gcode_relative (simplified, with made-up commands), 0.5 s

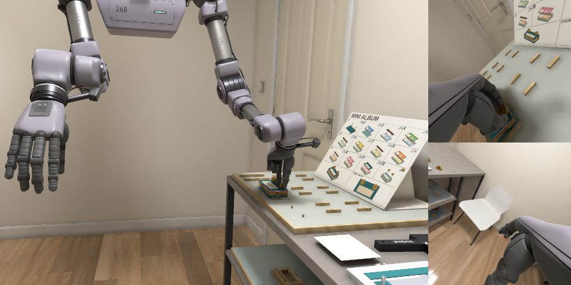R 607 -172 991, 0 0 -100, 100 0 0, 96, tips 15 -12 123, 26 105 124, 5 106 125, -16 106 122, -40 102 103. L 271 443 864, 0 0 -100, 97 -23 0, 16, tips 15 -32 124, 22 -64 125, 5 -62 124, -11 -40 61, -27 -38 55. Base. Camera 1258 -31 1154, -96 23 -15, 23 97 3

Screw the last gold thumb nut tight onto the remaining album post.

T2 G91 G1 X-0.3 Y-1.0 Z-1.0 A0.0 B0.0 C-33.8 S1.2
T2 M100 (thumb) 0.2 -1.4 -0.6
T2 M100 (index) -0.1 -0.3 0.9
T2 M100 (ring) -0.1 -1.0 -3.2
T2 M100 (little) -0.1 -1.2 -3.0
